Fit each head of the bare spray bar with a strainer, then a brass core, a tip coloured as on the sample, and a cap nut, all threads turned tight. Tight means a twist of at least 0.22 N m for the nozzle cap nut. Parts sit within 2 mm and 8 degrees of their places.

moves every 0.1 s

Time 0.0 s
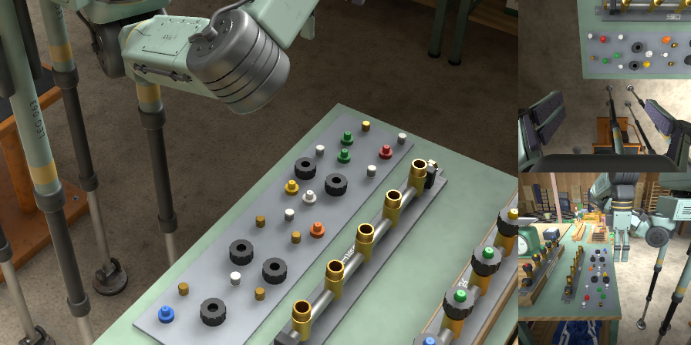C544 R529669518500600500442500419120e494633438

R500500500500500500460
R500504499500500500460
R499510496500500500460
R499518493500500500460
R499526489500500500460
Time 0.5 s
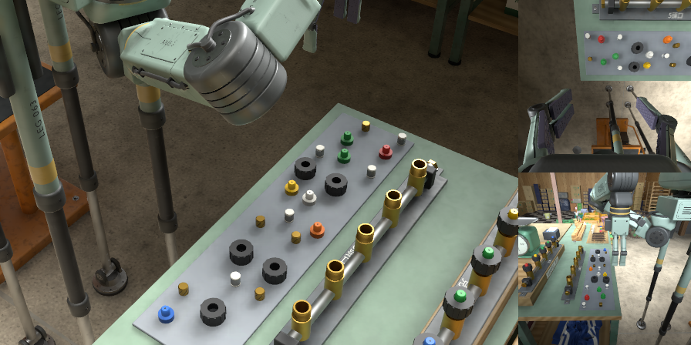C544 R528674515500600500442500419095e493636436

R498535486500500500460
R498541484500500500460
R498544483500500500460
R498543483500500500460
R497543483500500500461
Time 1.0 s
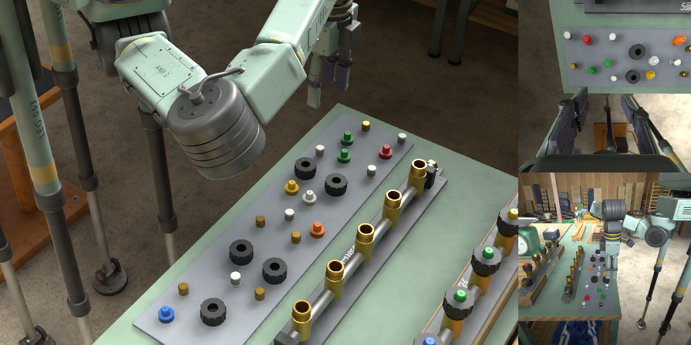C544 R528698506500600500442500419049e487650428

R497543483
R498538485
R499528489
R499519494
R499511498
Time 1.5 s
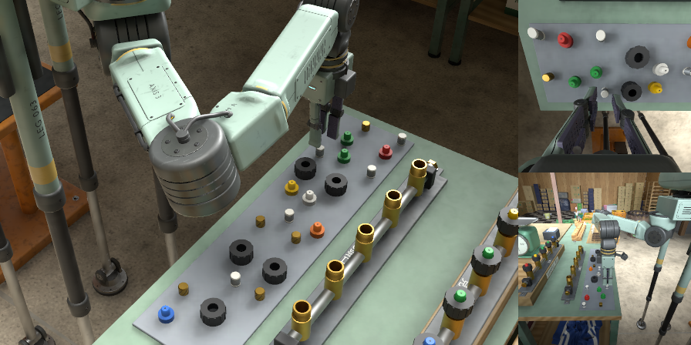C544 R527714500500600500442500419024e481661423

R500505500
hold
hold
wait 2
R500505499
R500509499
